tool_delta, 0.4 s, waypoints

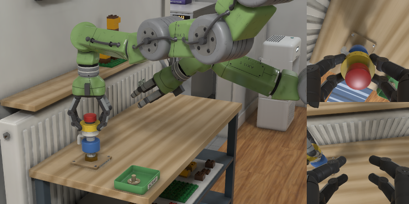R -28 478 1464, -67 62 42, 53 0 85, 39, tips 18 -28 147, 18 28 147, -18 27 147, -18 -27 147. L -181 535 1382, -1 100 0, 100 1 1, 38, tips 20 26 145, 18 -28 146, -18 -27 145, -18 27 145. Base. Camera 654, 0 32 95, 100 0 0

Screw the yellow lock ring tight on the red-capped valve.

R500500500500500500499t500500500i500499500m500500500r500500500 L500500499500500497505t500503500i500497500m500497500r500502500
